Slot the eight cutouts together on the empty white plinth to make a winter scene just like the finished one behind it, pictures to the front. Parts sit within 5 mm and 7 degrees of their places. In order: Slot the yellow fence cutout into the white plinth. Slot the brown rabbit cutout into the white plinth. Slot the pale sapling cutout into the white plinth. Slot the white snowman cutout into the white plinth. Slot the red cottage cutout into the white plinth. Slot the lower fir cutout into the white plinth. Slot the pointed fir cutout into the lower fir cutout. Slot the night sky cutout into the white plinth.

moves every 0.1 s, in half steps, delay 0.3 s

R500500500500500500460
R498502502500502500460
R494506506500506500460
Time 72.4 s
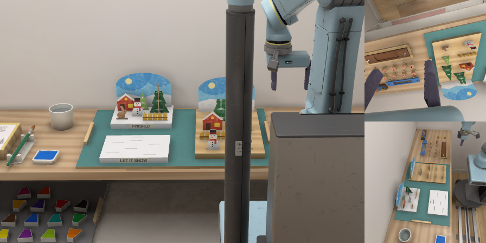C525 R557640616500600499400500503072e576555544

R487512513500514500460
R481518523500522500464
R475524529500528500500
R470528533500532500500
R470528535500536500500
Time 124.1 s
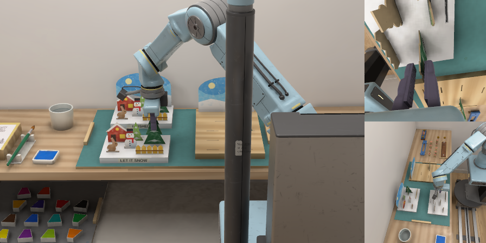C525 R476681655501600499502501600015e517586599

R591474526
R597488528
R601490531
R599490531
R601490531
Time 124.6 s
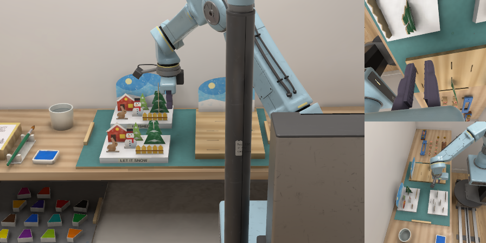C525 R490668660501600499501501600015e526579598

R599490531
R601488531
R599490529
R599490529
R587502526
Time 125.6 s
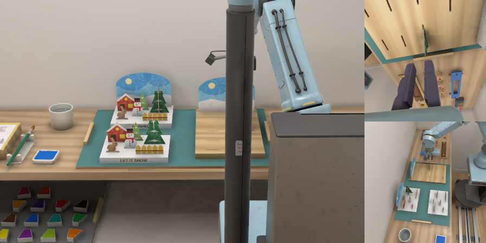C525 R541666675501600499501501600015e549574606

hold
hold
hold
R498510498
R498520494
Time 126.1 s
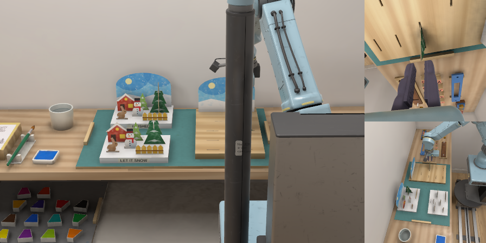C525 R543671676501600499502501600015e549576608

R498530494
R498536496
R500532498
R500520498
R500508498
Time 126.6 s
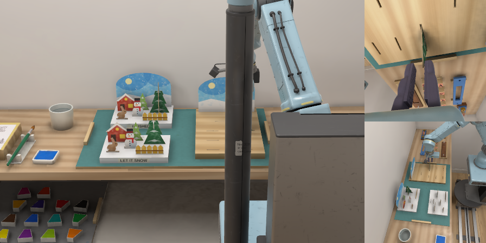C525 R543677675501600499502501600015e549578610

hold
hold
hold
R500500500500498500485
hold
R500500500500500500500
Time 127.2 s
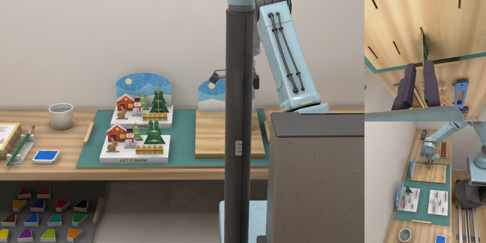C525 R543680674501600499502501600015e548578611

hold
hold
hold
R500496500
R500486500
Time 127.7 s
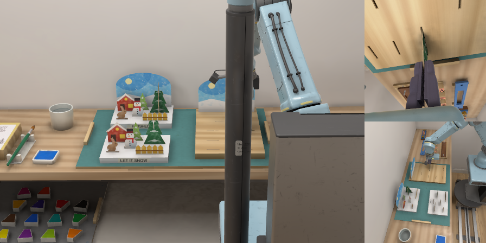C525 R543680674501600499501501600001e548578611

R500472500
R500462500
R490454496500494500500
R472448491500482500500
R457454488500472500500
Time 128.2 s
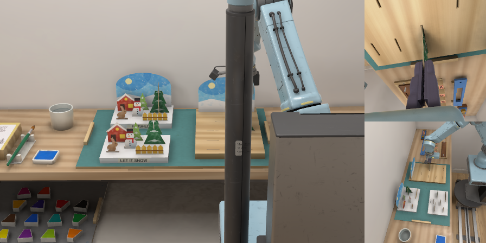C525 R543674674501600499501501600001e549576608

R449470486500466500500
R447480486500464500500
R447484484500464500500
R447484484500464500500
R447484484500464500500
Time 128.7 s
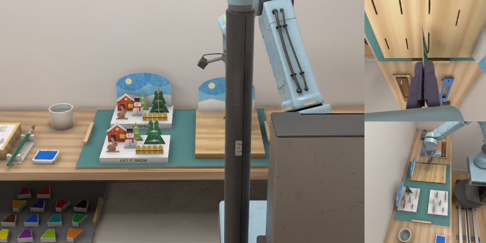C525 R532664671501600499475501597001e548573602

R447484484500466500500
R445484485500466500500
R447484486498464500500
R445484483498464500500
R445486483500464502500
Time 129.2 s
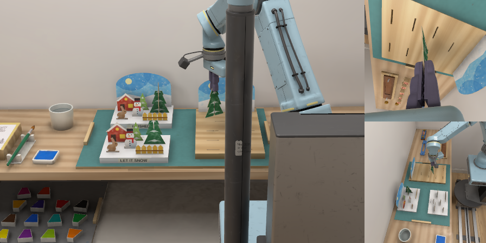C525 R517659667501600499444501583001e545572599

R447484484500464502500
R449484484500464500500
R445484483500464500500
R447484484500466500500
R447484484500466500500
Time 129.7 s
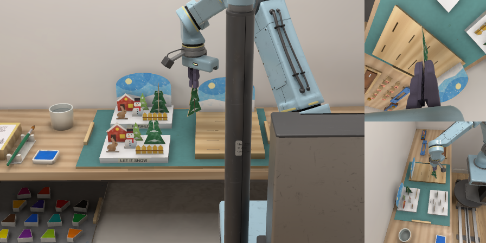C525 R502655662501600499419501559001e541572598

R447484484500464500500
R447486486500464500500
R447486486500464502500
R445486483500464502500
R453498486500468500500
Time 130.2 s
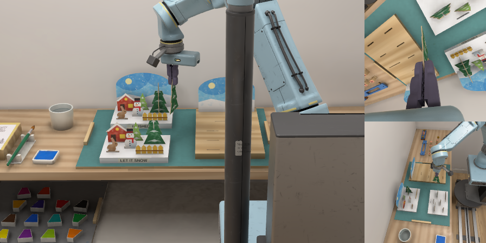C525 R487651658501600499404501528001e537574598

R460520488500476500500
R474530493500484500500
R490528496
R498520500
R500510500
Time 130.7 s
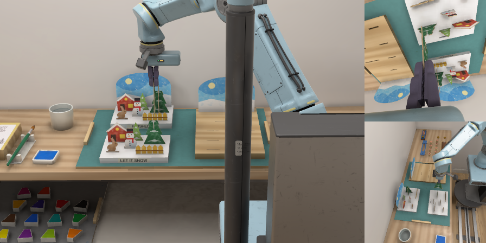C525 R475653654501600499400501502001e531578600

hold
hold
hold
hold
R502504502502500500500
hold
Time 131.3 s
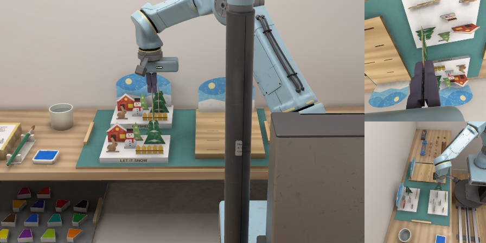C525 R475655654501600499400501501001e531578600

R500506500
R500510500
R500514500
R500518500
R500522500e504506510
R500526500
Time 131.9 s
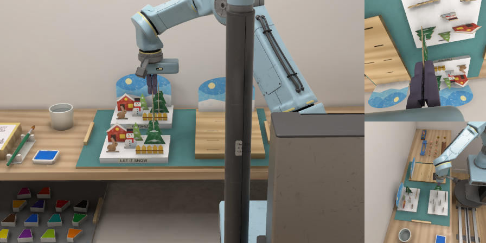C525 R475657654501600500400501501001e531579601

R500528500
R498530500
R500530500
R500528500
R500526500
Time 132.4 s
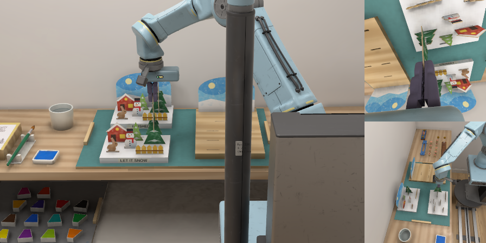C525 R475664654501600500400501501001e530581603

R500528500
R500528500
R500524500
R500520500
R500518500
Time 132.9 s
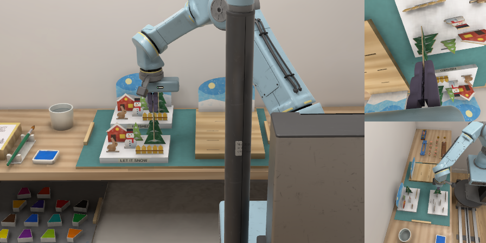C525 R475672654501600500400501501001e528583605

R500514500
hold
hold
hold
R500500500500500500510
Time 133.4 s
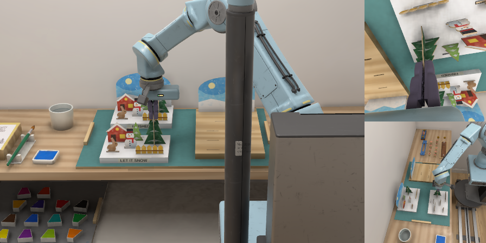C525 R475677654501600500400501501001e527585606

R500500500500500500509
hold
hold
R498494500
R496484500
R496462502
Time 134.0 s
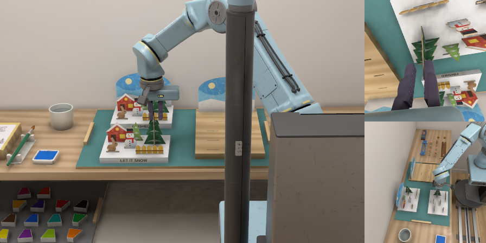C525 R475677654501600500400501501015e527585606

R500438504500502500500
R511436513500512500500
R529454529500524500500
R542474542500532500500
R546488546500534500500
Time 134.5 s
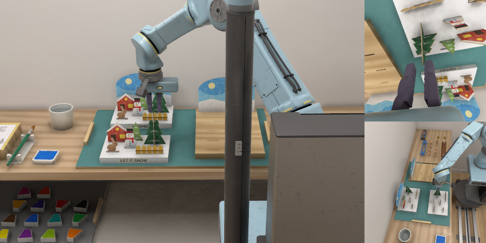C525 R475669654501600500400501502015e529582604

R546494546500536500500
R544496544500536500500
R546496546500536500500
R544496546500534500500
R544498546500534500500
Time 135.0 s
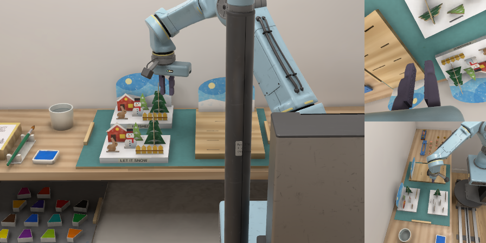C525 R486661666501600500406501534015e534581607

R546496544500534500500
R544494544500534500500
R544494546500536500500
R544496544500536500500
R546496544500534500500
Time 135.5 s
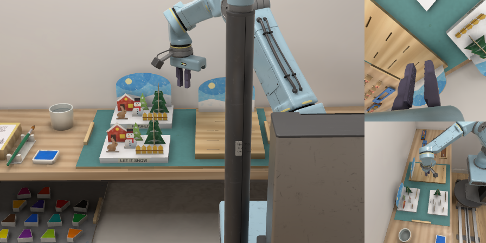C525 R499660679501600500422501563015e537584612

R546496546500534500500
R544498544500534500500
R544496544500536500500
R544494544500534500500
R544496546500534500500
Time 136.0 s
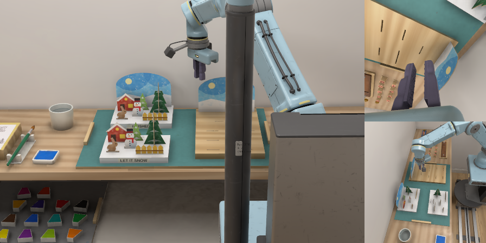C525 R511659691501600499447501585015e540589618

R544496544500534500500
R546496544500536500500
R544498544500536500500
R538510540500530500500
R531528531502524500500
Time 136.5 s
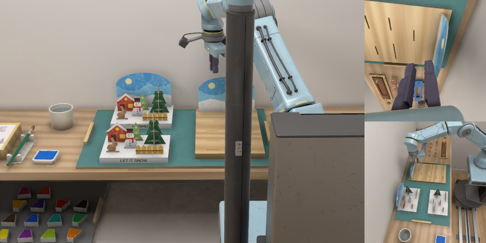C525 R523657704501600499478502598015e543596627

R521536521502516500500
R510532508
R502520502
R498508498
R498502500
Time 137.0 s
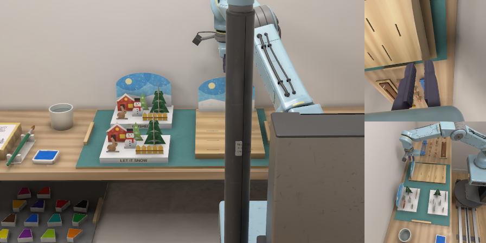C525 R531662712501600499501501600015e546603632

hold
hold
R500514498
R502528496
R502540496
